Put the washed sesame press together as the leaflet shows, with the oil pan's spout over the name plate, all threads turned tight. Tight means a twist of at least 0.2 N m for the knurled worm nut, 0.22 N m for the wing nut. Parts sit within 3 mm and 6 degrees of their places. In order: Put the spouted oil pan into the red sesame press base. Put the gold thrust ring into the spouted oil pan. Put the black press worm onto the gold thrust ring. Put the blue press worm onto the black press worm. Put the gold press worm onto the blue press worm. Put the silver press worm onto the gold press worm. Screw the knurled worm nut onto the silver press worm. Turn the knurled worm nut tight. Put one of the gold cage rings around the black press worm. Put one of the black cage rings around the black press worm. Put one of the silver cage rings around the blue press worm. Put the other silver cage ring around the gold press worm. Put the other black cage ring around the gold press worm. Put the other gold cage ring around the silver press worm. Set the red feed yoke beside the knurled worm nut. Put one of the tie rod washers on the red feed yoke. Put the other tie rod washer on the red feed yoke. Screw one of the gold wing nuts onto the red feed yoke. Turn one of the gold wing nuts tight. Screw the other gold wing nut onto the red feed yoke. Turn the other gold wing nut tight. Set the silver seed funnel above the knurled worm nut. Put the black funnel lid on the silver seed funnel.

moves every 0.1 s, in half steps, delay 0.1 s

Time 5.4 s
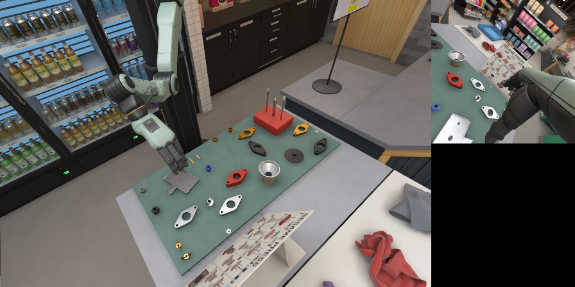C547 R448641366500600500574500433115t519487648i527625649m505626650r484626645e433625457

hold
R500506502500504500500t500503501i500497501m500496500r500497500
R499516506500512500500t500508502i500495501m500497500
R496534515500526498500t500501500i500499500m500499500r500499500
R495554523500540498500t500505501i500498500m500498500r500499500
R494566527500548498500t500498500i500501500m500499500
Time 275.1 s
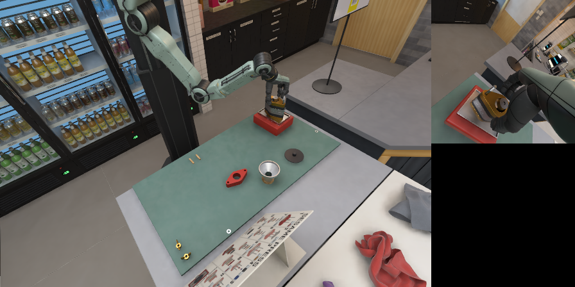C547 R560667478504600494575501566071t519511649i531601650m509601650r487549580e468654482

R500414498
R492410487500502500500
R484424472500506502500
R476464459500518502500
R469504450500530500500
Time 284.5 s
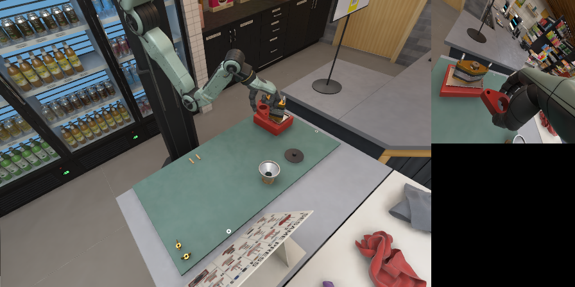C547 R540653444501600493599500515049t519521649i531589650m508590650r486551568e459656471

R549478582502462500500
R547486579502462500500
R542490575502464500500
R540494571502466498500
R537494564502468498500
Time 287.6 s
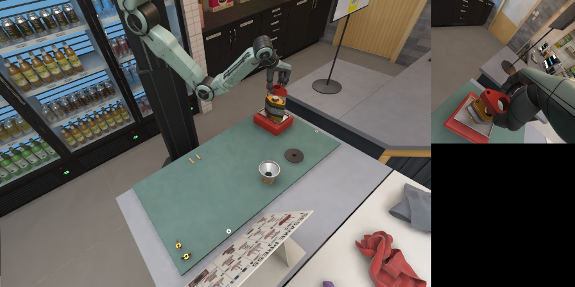C547 R560653478503600495577501564049t519522649i531590650m509590650r486552567e474649479

R498504500
R498504500
R498504500
R498502500
hold
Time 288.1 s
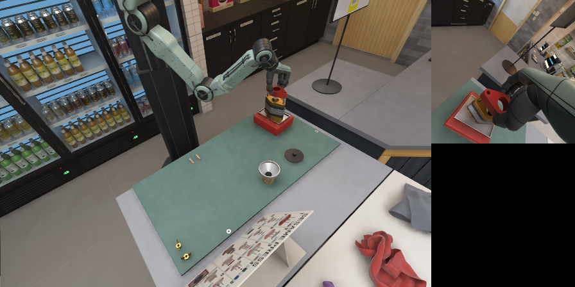C547 R560655478504600495577501564049t519522649i531590650m509590650r486552567e473650480

R498496502
hold
hold
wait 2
R498504500
R498512500
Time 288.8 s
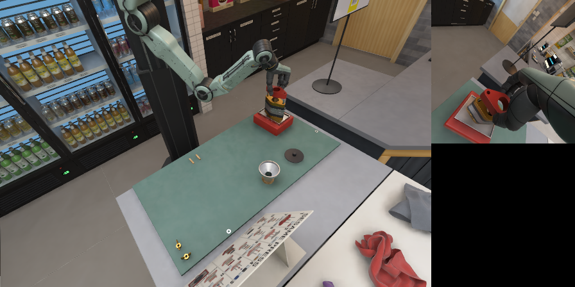C547 R560656478504600495577501564049t519522649i531590650m509590650r486552567e473650480

R498522500
R498526500
R498532500t505541488
R500538500
hold
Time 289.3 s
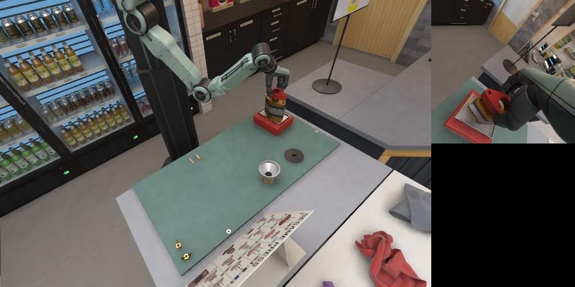C547 R559659478505600495577499564047t520523648i531588649m508590649r486552567e471652481

R499522496
hold
hold
R500492500
hold
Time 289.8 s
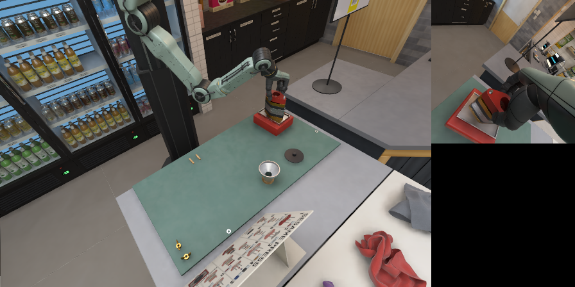C547 R559664478504600495576500564046t522523649i531588649m508589650r486552567e469653481

hold
hold
R498494500
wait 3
Rt501536490i498482496
R498498500t500518497i499491499m500490498
Rt500500499i499500500m500499500
Rt500500499i500501500m500501500
Rt500500499
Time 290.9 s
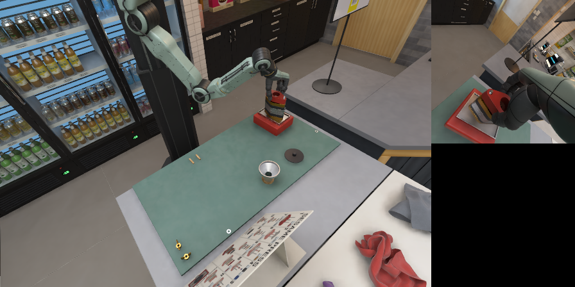C547 R559664478504600495577500564048t522522649i531588650m508590650r486552567e469653481

Rt500500501i500501500m500501500
Rt500500501i500501500m500501500
Rt500496500i500505499m500505499r500499501
Rt499491500i500509500m500509500r500498506
Rt498492499i499509500m500508500r500497509
Rt498496500m500504500r500497508
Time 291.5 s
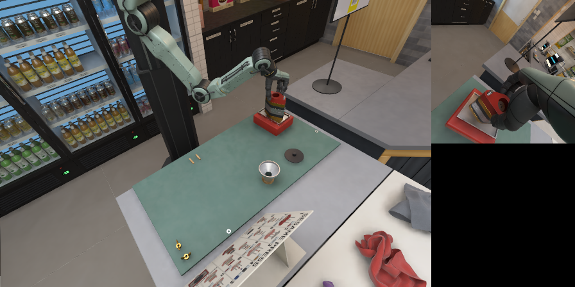C547 R559664478504600495577500564061t521516649i531595649m508597650r487550569e469653481

Ri500501500m500499500r500499506
R500500500m500499500r500500504
R500494498t500501500
R500486498
R502470498
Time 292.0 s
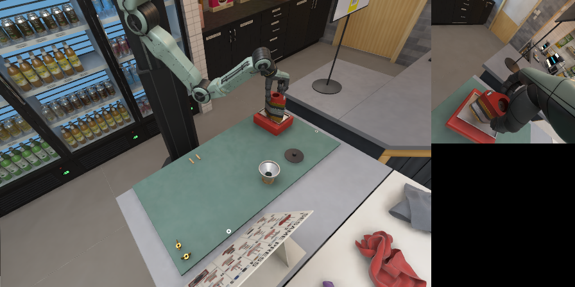C547 R559663478504600495577501564068t520512649i531600650m508599650r487548579e469653481

R502454498
R500454500
R498466500
R498482500
R500492500
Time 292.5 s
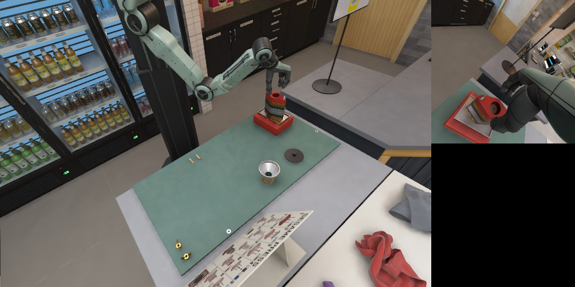C547 R559653478504600495577500564068t520513649i531600650m508599650r487548579e474649479

hold
hold
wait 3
R502500500
hold
hold
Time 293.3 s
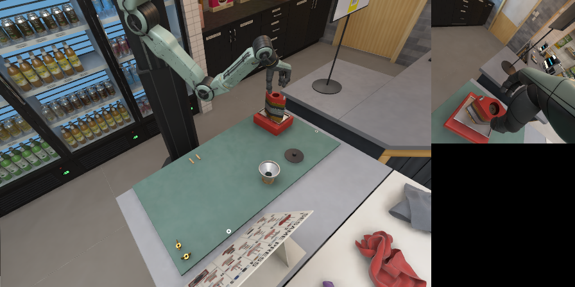C547 R560652478504600495577500564068t520513649i531600650m508599650r487548579e474649479

hold
Rt500499500i499502501m500498500
Rt500493501i497508502m499485495
Rt500484501i494515501m498461473
Rt500479499i491520498m499458451
Rt500482498i493516497m502474450
Ri495509498
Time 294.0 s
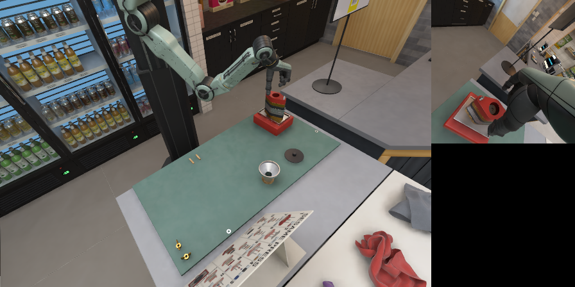C547 R560652478504600495577500564072t520497649i525616651m506560620r487548579e474649479

Rm501497491
Rm500500497
hold
hold
R513500494500504500500t500507502i500497501
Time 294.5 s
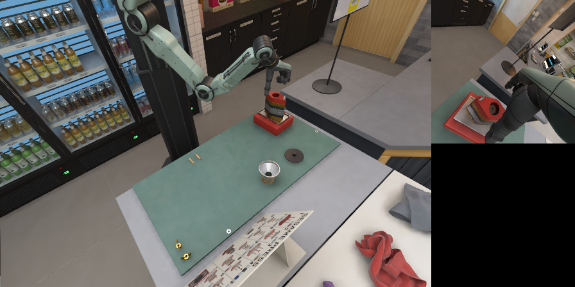C547 R560652478504600495577500564082t520487647i520623649m508552590r487548579e474649479

R530502486502510500500t500511501i500494501
R555504476502518500500t500513501i500491501
R576506468502524500500t500511500i500490500
R590510464502526498500t500509500i500491500
R592516464502528498500t500510500i500491500
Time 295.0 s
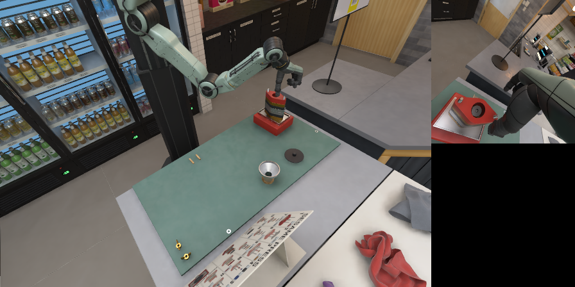C547 R574654472502600496585500552060t520502649i520611650m508553590r487548579e480644478

R590522464504532497500t500509496i500490496
R588526464503534496500t500510489i500490491
R584530465501532494500t501510484i500491486
R582532467501530494500i502492485
R573530472501526496500t502506490i502492489
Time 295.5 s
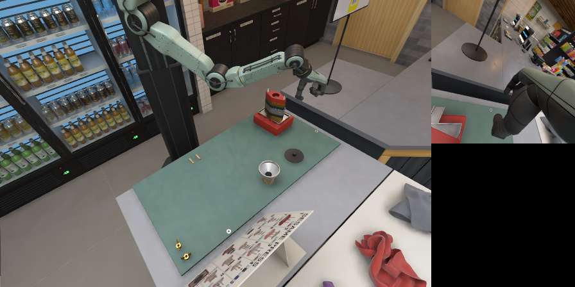C547 R598661462502600499597499525035t521519636i520593638m508553590r487548579e490632475

R563526475499522496500t501507495i502491495
R557522476499520494500t501510497i501490499
R544518482499516494500t500509499i500495500
R532512486499512496500i500495500
R517506492t500501500i500496500
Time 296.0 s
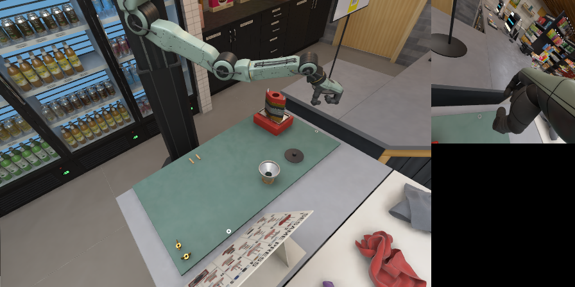C547 R614668456503600500600497507017t522531629i523581630m508553590r487548579e499618474

hold
R500502500t500501500
Rt500501500
Rt500502499i500497499m500500499r500500499
Rt500501500i500501500m500499500r500500501
R500506500t500502500i500501500m500500501r500500501e500508502
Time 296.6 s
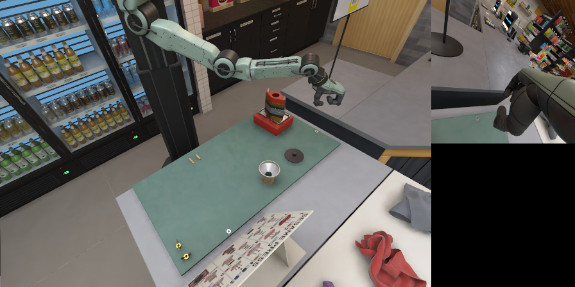C547 R615668455504600500600496506012t522533629i523577630m508553589r487548579e501616474

R500518500m500500501e500520500
R500532500e500534500
R500544500e500542500
R500554500e498544500
R500552500e500542500
